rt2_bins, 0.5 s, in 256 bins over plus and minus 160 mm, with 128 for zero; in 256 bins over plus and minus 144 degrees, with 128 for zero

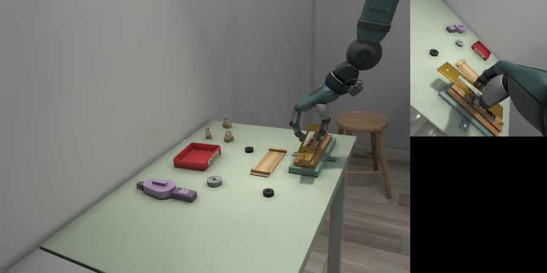R 337 -298 85, 2 2 -100, 62 -78 0, 26, tips 14 25 124, 21 66 126, 4 67 126. Base. Camera 941 365 473, -39 -84 -39, -89 45 -10

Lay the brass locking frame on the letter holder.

0 128 129 128 128 128 128 224 128 128 128 128 128 128 128 128 128 117 128 123
